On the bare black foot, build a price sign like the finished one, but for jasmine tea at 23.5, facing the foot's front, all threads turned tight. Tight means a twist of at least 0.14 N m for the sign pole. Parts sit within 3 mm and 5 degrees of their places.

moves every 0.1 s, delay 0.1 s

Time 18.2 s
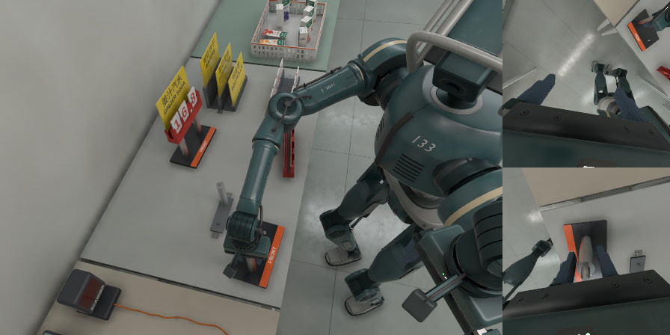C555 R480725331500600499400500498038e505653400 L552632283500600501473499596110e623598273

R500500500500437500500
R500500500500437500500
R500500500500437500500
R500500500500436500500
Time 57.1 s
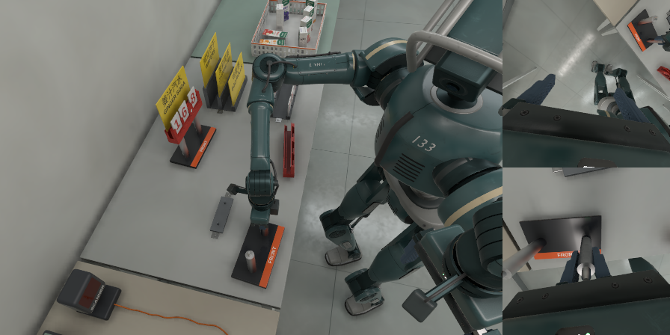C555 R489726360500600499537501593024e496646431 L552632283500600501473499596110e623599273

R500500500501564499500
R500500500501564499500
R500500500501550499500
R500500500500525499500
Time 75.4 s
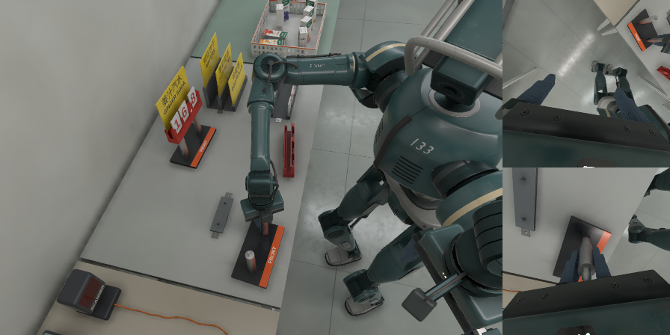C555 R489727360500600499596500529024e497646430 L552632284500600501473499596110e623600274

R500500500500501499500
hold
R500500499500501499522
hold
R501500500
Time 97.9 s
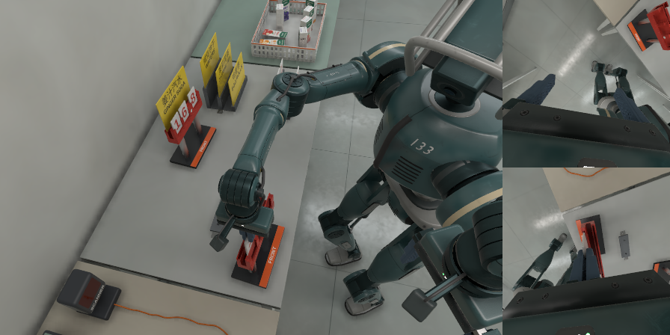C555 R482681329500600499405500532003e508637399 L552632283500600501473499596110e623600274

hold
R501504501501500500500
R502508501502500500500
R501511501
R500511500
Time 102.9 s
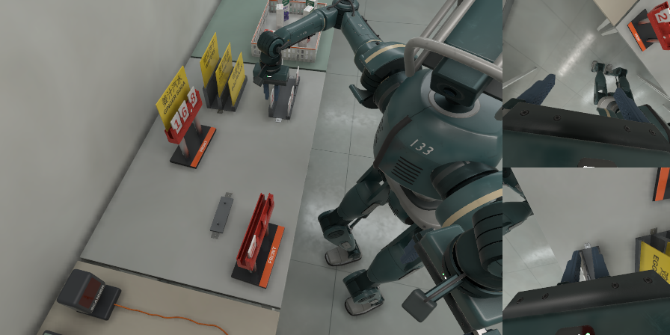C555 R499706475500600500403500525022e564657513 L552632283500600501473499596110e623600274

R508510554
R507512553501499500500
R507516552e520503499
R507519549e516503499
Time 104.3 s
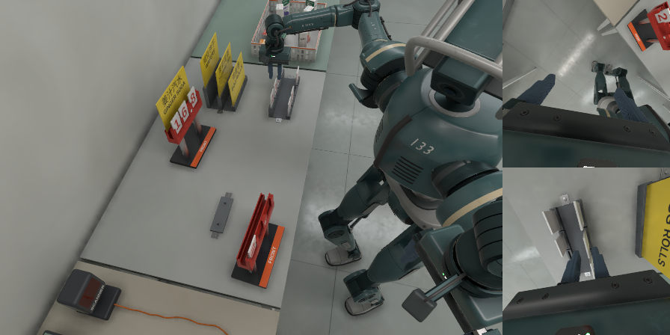C555 R503718511500600500403500524022e578658514 L552632283500600501473499596110e623600274

R499521500
R500525501
R500521501
R500512500
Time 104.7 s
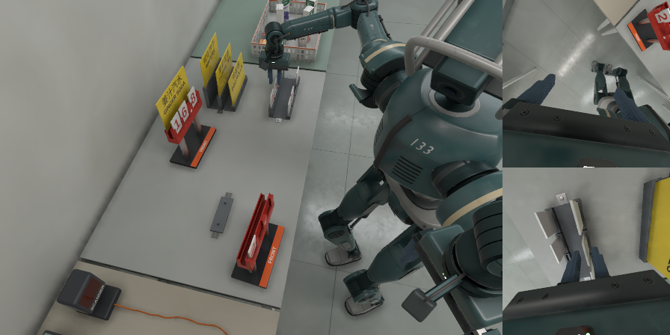C555 R502726511500600500403500524022e577658514 L552632283500600501473499596110e623600274

R500505499
hold
R500500500500500500478
hold
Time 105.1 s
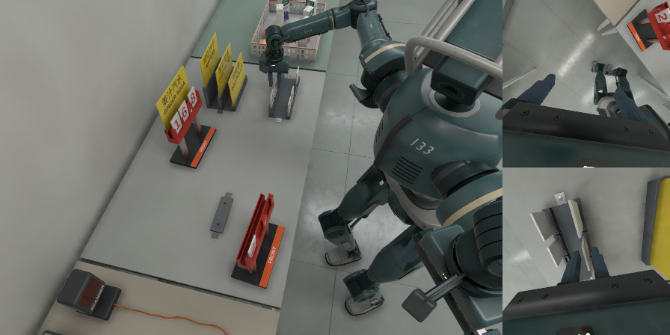C555 R502727511500600500403500524018e576658514 L552632283500600501473499596110e623600274

hold
hold
hold
hold
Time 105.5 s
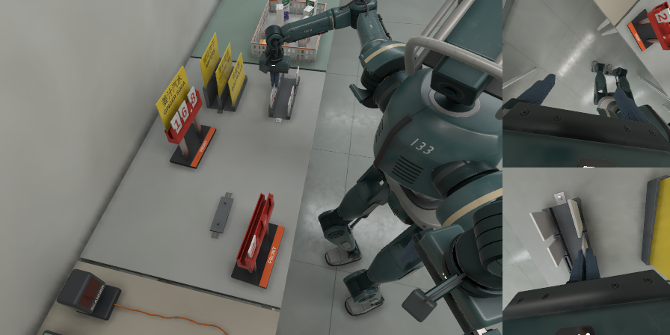C555 R502727511500600500403500524003e576658514 L552632283500600501473499596110e623600274

R500484500
R500467500e506504499
R500454499
R499450497
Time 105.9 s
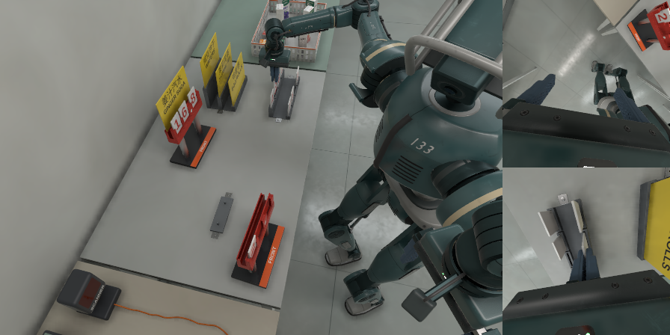C555 R502716511499600500403499524003e578658514 L552632283500600501473499596110e623599273

R499453487
R498459473e492500501
R498472460e489501501
R497484451500501500500e486499501
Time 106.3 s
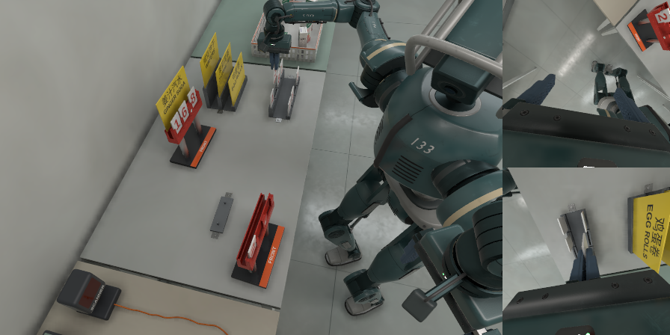C555 R502699501499600500403499524003e575658514 L552632283500600501473499596110e623600274

R496490447e483496501
R497492446500501500500e478497500
R497491445e472497499
R497491446499501500500
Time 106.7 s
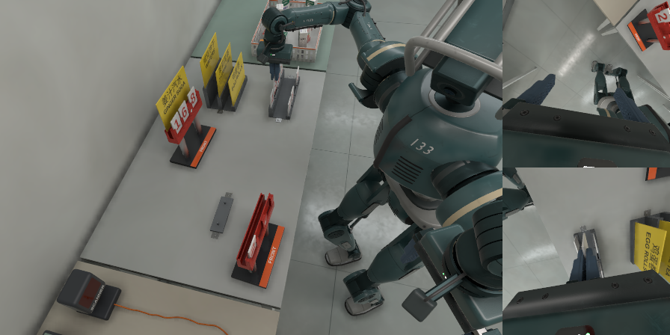C555 R502695479499600501403499526003e567657514 L552632283500600501473499596110e623600274

R497492446499501500500
R497492447499502500500
R496492446
R496492446
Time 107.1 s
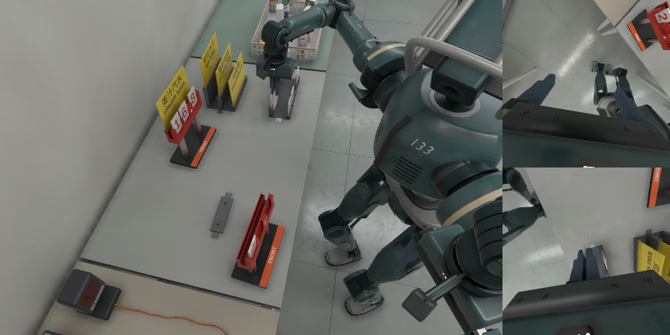C555 R501692456499600500404499528003e551654511 L552632283500600501473499596110e623600274

R496491445500501500500
R497491446
R497491447499501500500e453485473
R497492446499501500500
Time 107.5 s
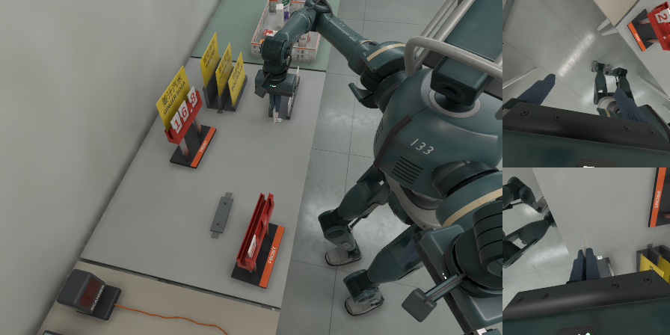C555 R501688434500600500404500528003e531649501 L552632283500600501473499596110e623600274

R496491446
R496492446500501500500
R496492447499502500500
R497492447e467484456
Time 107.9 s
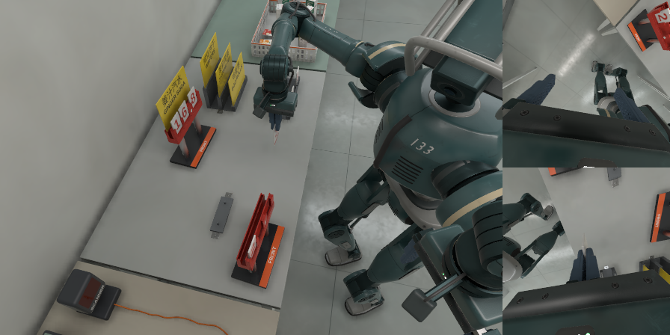C555 R500685411500600500405500530003e513643484 L552632283500600501473499596110e623600274

R497491446e470485453
R496491446500501501500e473487450
R495492446e477489449
R494493446
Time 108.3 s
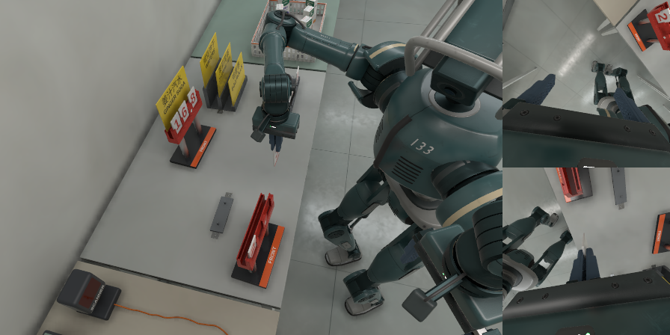C555 R500681389500600500405500532003e503637463 L552632283500600501473499596110e623600274

R490496447
R486499447499501500500
R482501449
R480502449
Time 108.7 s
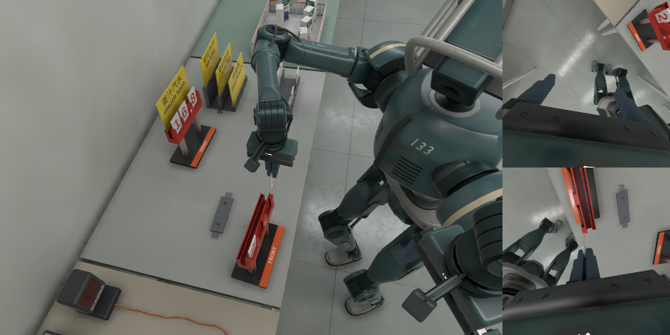C555 R495680366500600500405500532003e498636441 L552632283500600501473499596110e623600274

R480502450
R481502451
R484502460
R487501470
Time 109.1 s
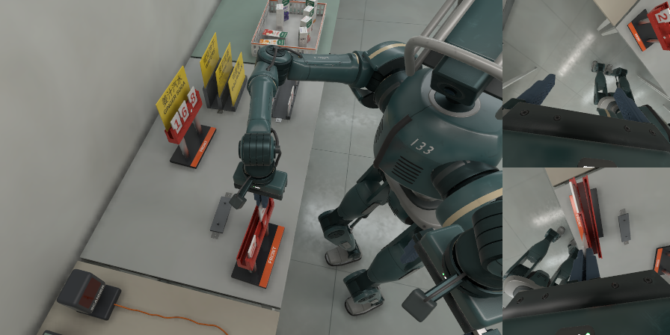C555 R489681346500600500405500532003e500636421 L552632283500600501473499596110e623600274

R492500484
R496500494
R498500499
hold
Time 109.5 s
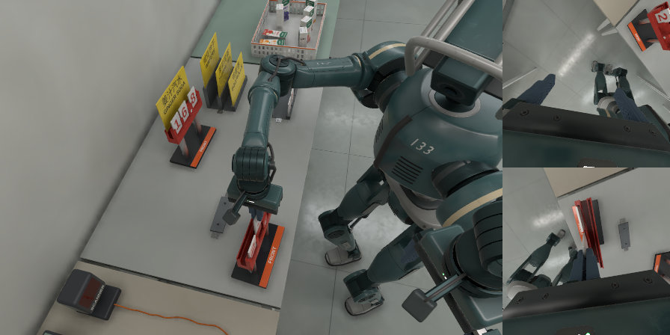C555 R487681342500600499405500532003e501636416 L552632283500600501473499596110e623600274

hold
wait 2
R500504501
R500507501
R500510500
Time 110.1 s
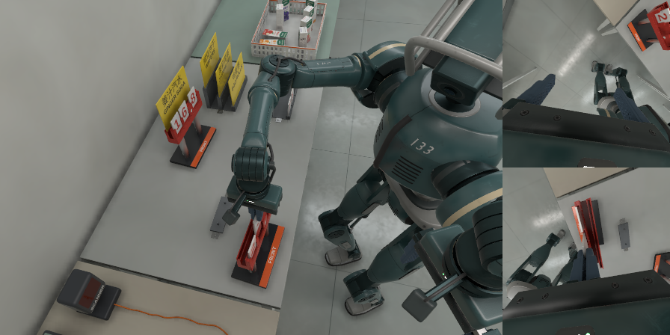C555 R487682342500600499405500532003e501637416 L552632283500600501473499596110e623600274

R500510500
R500511500
R500509500
R500506500
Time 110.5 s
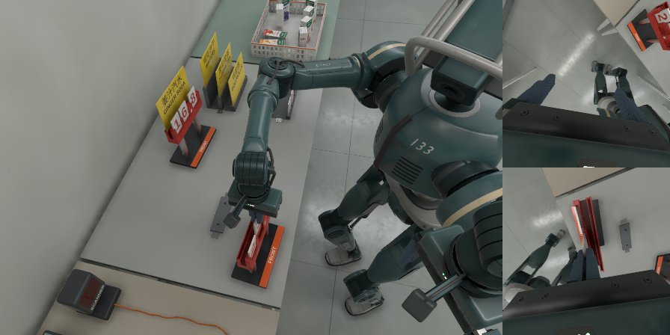C555 R487686342500600499405500532003e500639416 L552632283500600501473499596110e623600274

hold
R500500500
hold
R500501500
R500507500
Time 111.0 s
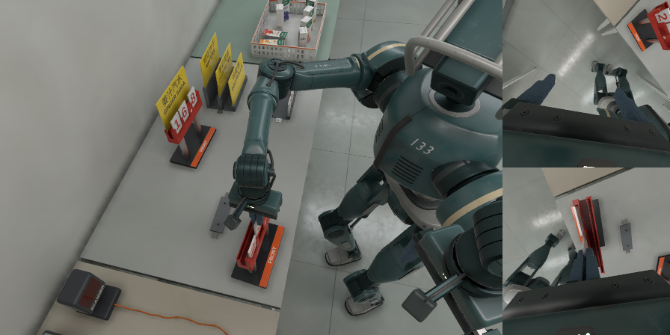C555 R487687342500600499405500532003e500639416 L552632283500600501473499596110e623600274

R500515500
R500518500
R500517500
R500513500
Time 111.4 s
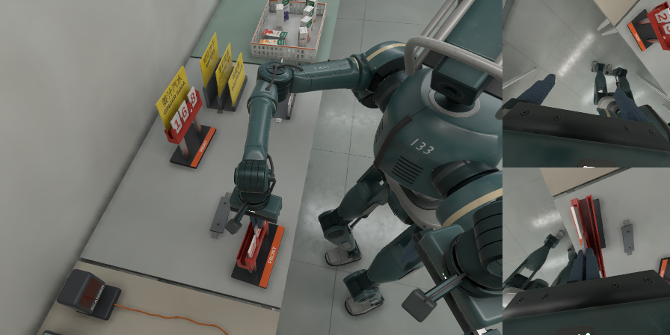C555 R487693342500600499405500532003e499643417 L552632283500600501473499596110e623600274

R500509500499500500515
hold
hold
R500500500
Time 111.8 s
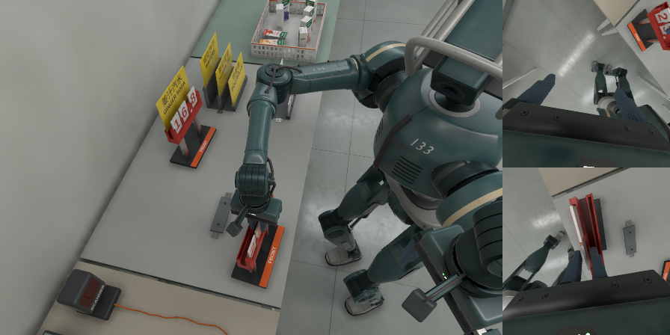C555 R487696342500600498405500532018e499644417 L552632283500600501473499596110e623600274

hold
hold
hold
hold
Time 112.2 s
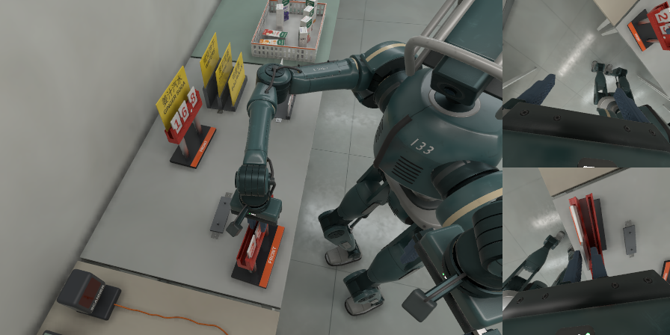C555 R487696342500600498405500532018e499644417 L552632283500600501473499596110e623600274

hold
R505491512
R510483526500499500504
R512484540
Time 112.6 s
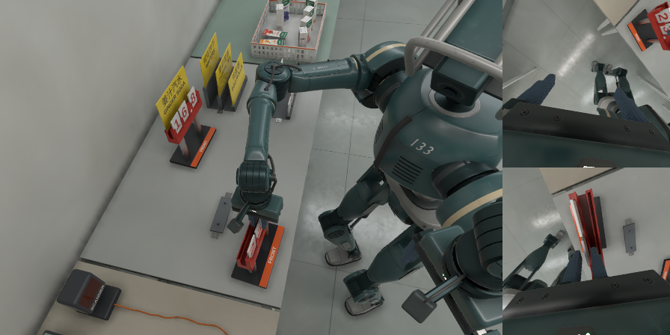C555 R489693347500600498405500532022e498642423 L552632283500600501473499596110e623600274

R513491548
R513501551501500500500
R513507552501499500500e504500552
R513511553
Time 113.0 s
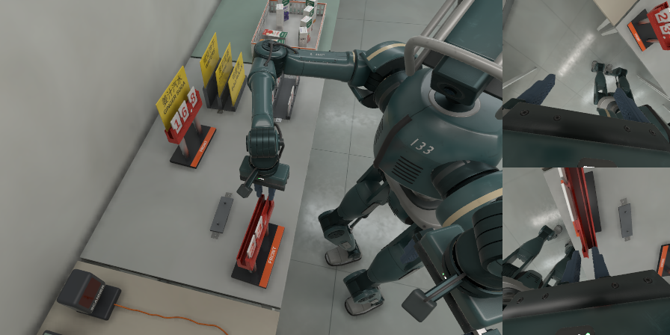C555 R493692367499600499405499531022e497641443 L552632283500600501473499596110e623600274

R512511553
R512511553501499499500
R512511553
R513511553
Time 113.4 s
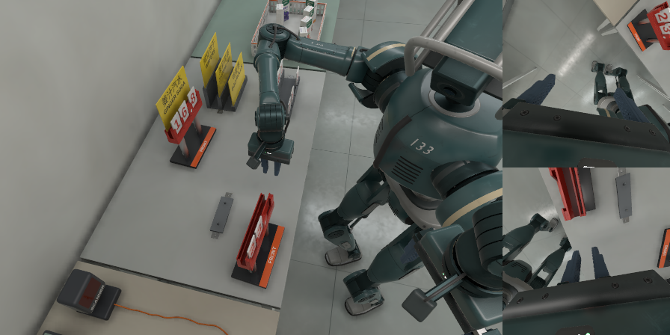C555 R497696390499600499405499530022e502644465 L552632283500600501473499596110e623600274

R513511552500499499500
R512511552
R512511552501499500500
R512510552501499500500
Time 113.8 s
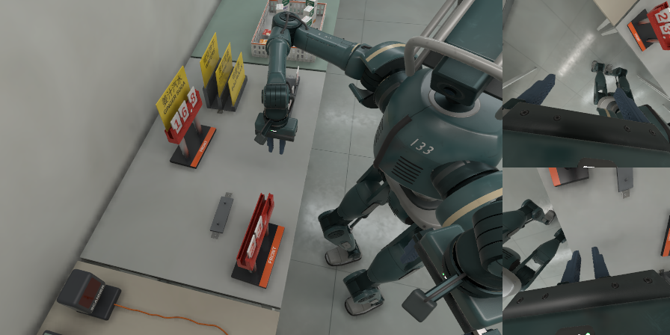C555 R502701411499600499404500529022e514649486 L552632283500600501473499596110e623600274

R512510553
R512511553
R512511553501499499500
R513511552
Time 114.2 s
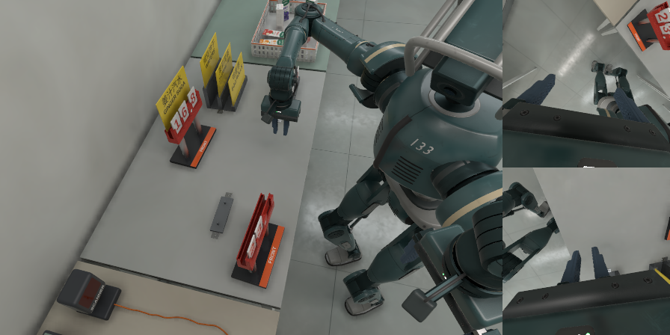C555 R506705434500600499404500528022e535653504 L552632283500600501473499596110e623600274

R512510552501499500500
R512510552500499500500
R512511552
R512511552e557507508 Le501500500
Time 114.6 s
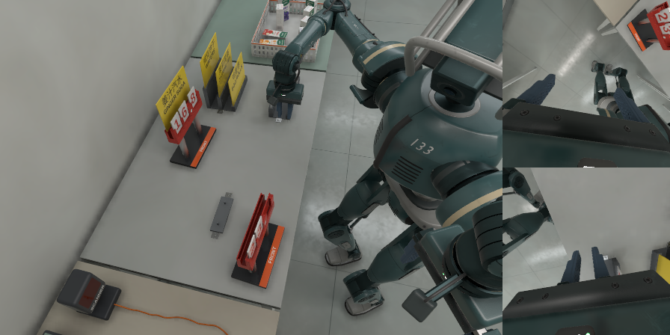C555 R510710455500600499404500526022e559655513 L552632283500600501473499596110e623600274

R513511552501499500500e554508503
R512510552e548505499
R512511552501499499500e542503497
R512512551
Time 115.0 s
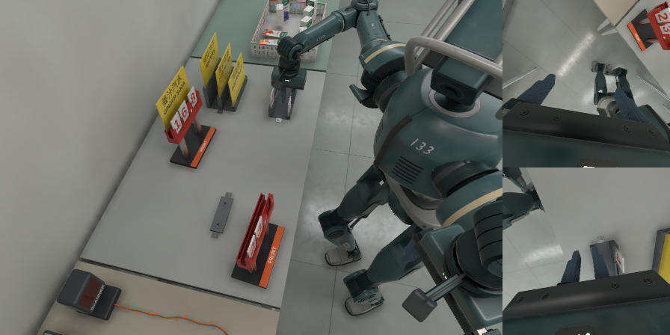C555 R514714477500600500403500525022e580657514 L552632283500600501473499596110e623600274

R512514551500499500500
R511517551
R511520548e521499495
R509519539e514503496
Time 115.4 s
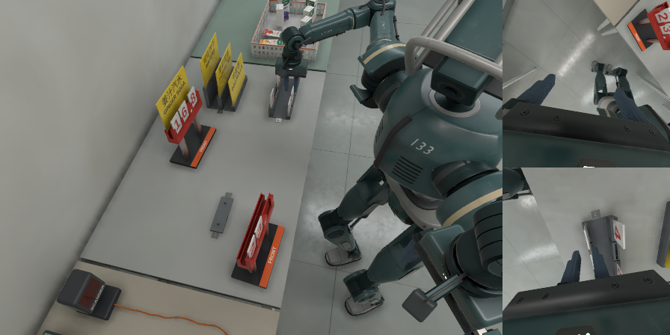C555 R518721498500600499403500525022e592657512 L552632283500600501473499596110e623600274

R506514527
R503508516
R501503507
hold
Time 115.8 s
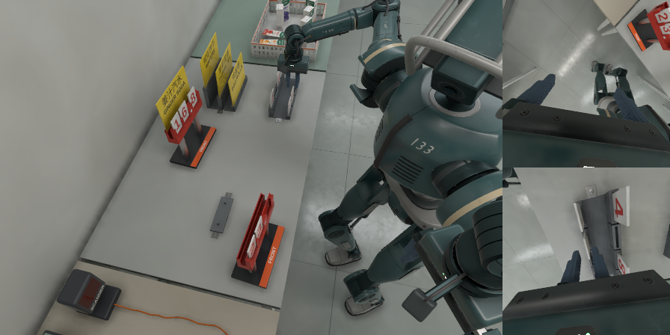C555 R519725507500600500403500524022e594657511 L552632283500600501473499596110e623600274

R500500500
hold
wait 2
R500510500
R500520500501499500500
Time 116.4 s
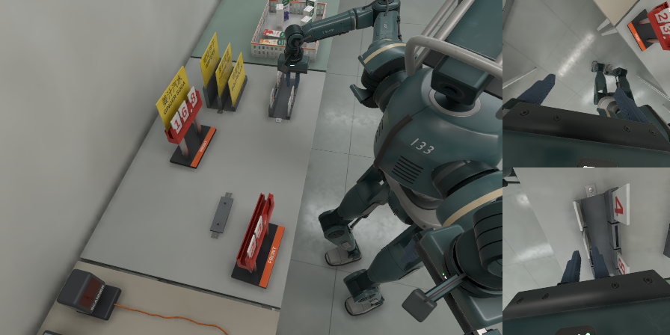C555 R519727507500600500403500524022e593657511 L552632283500600501473499596110e623600274

R500525500
R500521500
R500513500e499505500
Re500504500
